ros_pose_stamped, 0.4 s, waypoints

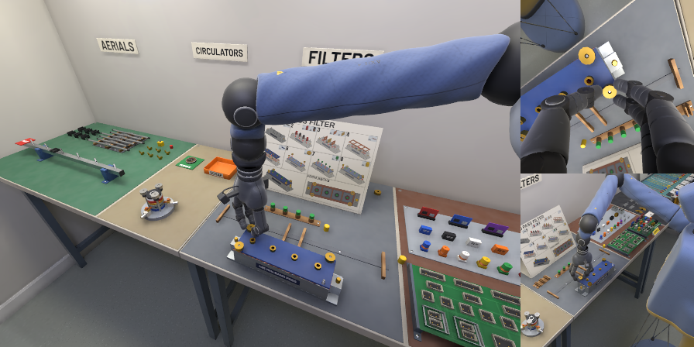R 557 195 86, 1 0 -100, 65 76 1, 18, tips 0 -20 176, 15 19 177, -15 22 178. Camera 140 27 577, 78 27 -57, 32 -95 0
pose: {position: {x: 0.5572, y: 0.1949, z: 0.0861}, orientation: {x: 0.348, y: 0.937, z: 0.002, w: 0.004}}
gripper: {position: 0.0176}
thumb: {thumb_x: 0.0000, thumb_y: -0.0196, thumb_z: 0.1764}
index: {index_x: 0.0152, index_y: 0.0194, index_z: 0.1775}
middle: {middle_x: -0.0152, middle_y: 0.0215, middle_z: 0.1779}

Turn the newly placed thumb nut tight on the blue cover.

pose: {position: {x: 0.5590, y: 0.1956, z: 0.0921}, orientation: {x: 0.175, y: 0.985, z: -0.001, w: 0.006}}
gripper: {position: 0.0171}
thumb: {thumb_x: 0.0000, thumb_y: -0.0195, thumb_z: 0.1763}
index: {index_x: 0.0152, index_y: 0.0200, index_z: 0.1774}
middle: {middle_x: -0.0152, middle_y: 0.0204, middle_z: 0.1779}
